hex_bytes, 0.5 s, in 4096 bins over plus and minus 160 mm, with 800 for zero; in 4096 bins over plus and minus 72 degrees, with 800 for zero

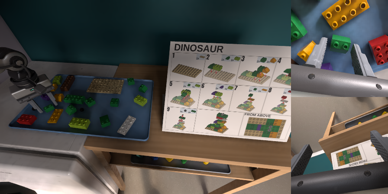R 351 201 61, 0 100 0, -97 0 26, 110. L -398 411 349, -1 100 0, -72 -1 -70, 46. Base. Head 15 46. Camera 433, 0 72 70, 100 0 0

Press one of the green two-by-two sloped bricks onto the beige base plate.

800800800800800800000800802804800800800FDE800800800800800
